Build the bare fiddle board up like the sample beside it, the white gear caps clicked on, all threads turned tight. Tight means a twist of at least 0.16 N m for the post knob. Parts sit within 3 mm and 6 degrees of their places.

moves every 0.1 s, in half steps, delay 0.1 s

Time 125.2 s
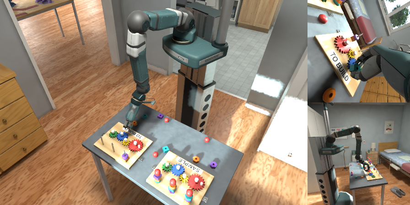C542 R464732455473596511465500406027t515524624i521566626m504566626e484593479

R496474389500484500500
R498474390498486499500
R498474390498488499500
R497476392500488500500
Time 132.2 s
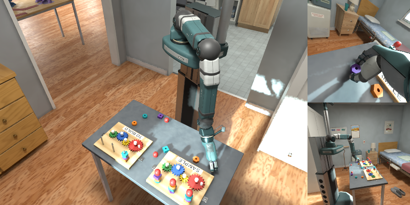C542 R578750404524597498491501400042t516517625i521574625m504575625e559615456

Rt499504500i500495500m500495500
Rt500504500i500495500m500495500
Rt500505500i500495500m500495500
Rt500505500i500495500m500495500
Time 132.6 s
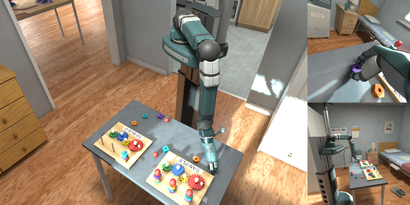C542 R578751404524597498491500400032t515522625i521568625m504569625e559616456

Rt500501500i500499500m500499500
Rt500506499i500497499m500499499
R499498502t501511497i500494498m500498498
R497486501t501515496i499492497m500496498
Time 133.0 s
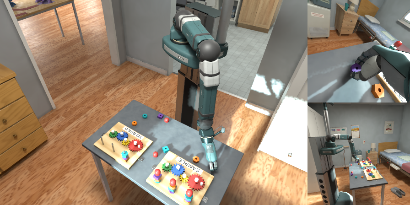C542 R578751404524597498491500400029t515523625i521566625m504567625e559616456

R494472499i499492498
R477462503500504500500i499491498m500495499
R455460509500510500500t501513497
R427466512500516500500
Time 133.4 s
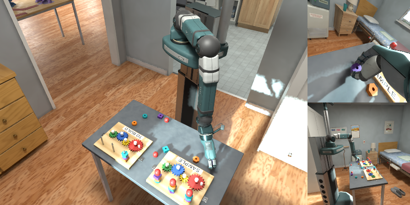C542 R574745405524597497489500401027t515525624i521567625m504567625e558611456

R402474514500520500500
R390478517500522500500
R387480519500524500500
R385482518500524500500
